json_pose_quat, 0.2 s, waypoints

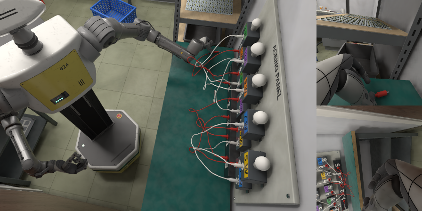R 265 -158 868, 14 94 31, 70 13 -70, 10, tips 17 32 122, 18 70 123, 7 47 80, -11 43 71. L 251 890 847, 44 50 -74, 75 -66 1, 11, tips 17 -32 122, 18 -69 124, 7 -47 80, -11 -43 71. Base. Camera 693 -6 1868, -34 29 -90, 69 72 -2
{"right": {"position": [0.265, -0.158, 0.868], "rotation": [0.731, -0.560, -0.172, -0.349], "gripper": 0.010, "thumb": [0.017, 0.032, 0.122], "index": [0.018, 0.070, 0.123], "middle": [0.007, 0.047, 0.080], "ring": [-0.011, 0.043, 0.071]}, "left": {"position": [0.251, 0.890, 0.847], "rotation": [0.145, -0.849, -0.389, -0.327], "gripper": 0.011, "thumb": [0.017, -0.032, 0.122], "index": [0.018, -0.069, 0.124], "middle": [0.007, -0.047, 0.080], "ring": [-0.011, -0.043, 0.071]}, "base": [0.000, 0.000, 0.000]}

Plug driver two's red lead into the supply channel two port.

{"right": {"rotation": [0.732, -0.559, -0.172, -0.350], "ring": [-0.011, 0.044, 0.071]}, "left": {"position": [0.249, 0.893, 0.845], "rotation": [0.150, -0.847, -0.391, -0.327], "gripper": 0.010, "thumb": [0.016, -0.032, 0.122]}}
